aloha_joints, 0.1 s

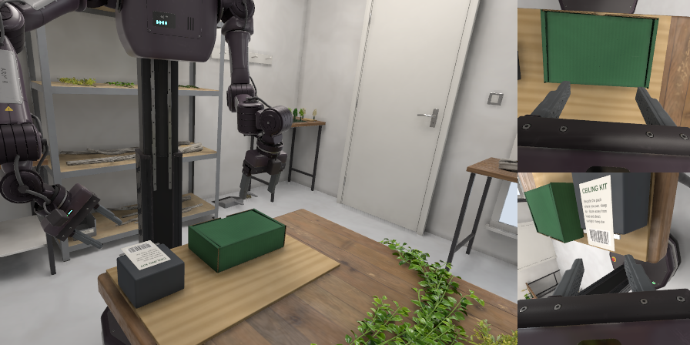R joints 52 42 -102 52 -43 44 90, 418 -243 142, -15 69 -70, 15 -69 -71, 55. L joints 14 0 -22 75 50 -106 161, 450 139 210, -23 -4 -97, -17 99 0, 90. Torso joints 943. Base. Camera 1177 -292 517, -82 49 -29, 49 87 7
[0.249, -0.008, -0.383, 1.311, 0.873, -1.842, 2.803, 0.82, 0.900, 0.737, -1.773, 0.905, -0.750, 0.777, 1.568, 0.50, 0.943, 0.000, 0.000, 0.000]

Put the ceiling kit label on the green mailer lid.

[0.250, -0.008, -0.383, 1.310, 0.873, -1.842, 2.802, 0.82, 0.878, 0.706, -1.767, 0.879, -0.734, 0.770, 1.573, 0.48, 0.943, 0.000, 0.000, 0.000]
